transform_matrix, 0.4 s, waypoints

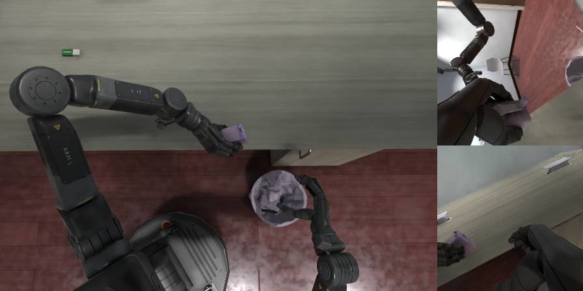R 518 56 910, -32 75 -58, 93 37 -4, 78, tips 15 0 124, 21 93 125, 4 94 125, -12 94 122, -28 95 107. L 468 280 854, 73 -23 -64, 28 96 -1, 40, tips 15 -18 124, 21 -73 125, 5 -73 125, -12 -73 121, -27 -87 109. Camera 328 126 1782, 11 16 -98, 84 -54 0
right matrix: -0.180 0.930 -0.320 0.518 0.552 0.365 0.749 0.056 0.814 -0.042 -0.580 0.910; gripper: 0.078; thumb: 0.015 0.000 0.124; index: 0.021 0.093 0.125; middle: 0.004 0.094 0.125; ring: -0.012 0.094 0.122; little: -0.028 0.095 0.107
left matrix: -0.617 0.284 0.734 0.468 0.173 0.959 -0.225 0.280 -0.768 -0.012 -0.641 0.854; gripper: 0.040; thumb: 0.015 -0.018 0.124; index: 0.021 -0.073 0.125; middle: 0.005 -0.073 0.125; ring: -0.012 -0.073 0.121; little: -0.027 -0.087 0.109

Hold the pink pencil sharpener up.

right matrix: -0.279 0.885 -0.374 0.503 0.541 0.466 0.700 0.099 0.794 -0.007 -0.608 0.886; middle: 0.004 0.093 0.125
left matrix: -0.466 0.681 0.566 0.450 0.421 0.732 -0.535 0.233 -0.778 -0.011 -0.628 0.859; gripper: 0.025; thumb: 0.015 -0.051 0.114; index: 0.021 -0.055 0.120; middle: 0.004 -0.064 0.122; ring: -0.012 -0.068 0.121
